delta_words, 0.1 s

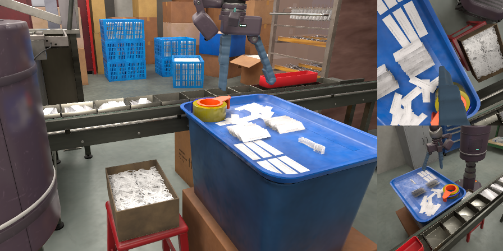R 104 195 793, -4 100 0, -100 -4 -7, 116. Camera 1056, 0 37 93, 100 -1 0

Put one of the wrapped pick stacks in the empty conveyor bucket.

R right 18 down 34 near 9 tipaway 2 ccw 7 tipleft 1
